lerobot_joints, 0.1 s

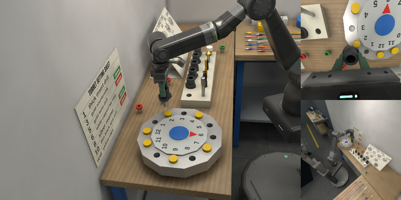R joints 0 42 58 0 79 22, 660 -71 186, 0 0 -100, 37 93 0, 42. Torso joints 454. Base. Camera 781 919 895, -5 -80 -60, -98 16 -13
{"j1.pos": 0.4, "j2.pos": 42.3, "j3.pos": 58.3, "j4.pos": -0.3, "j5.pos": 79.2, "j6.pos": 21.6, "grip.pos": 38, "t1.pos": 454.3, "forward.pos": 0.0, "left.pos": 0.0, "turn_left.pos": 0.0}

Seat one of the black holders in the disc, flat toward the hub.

{"j1.pos": -2.4, "j2.pos": 46.8, "j3.pos": 50.2, "j4.pos": -0.3, "j5.pos": 83.0, "j6.pos": 29.6, "grip.pos": 23, "t1.pos": 454.5, "forward.pos": 0.0, "left.pos": 0.0, "turn_left.pos": 0.0}
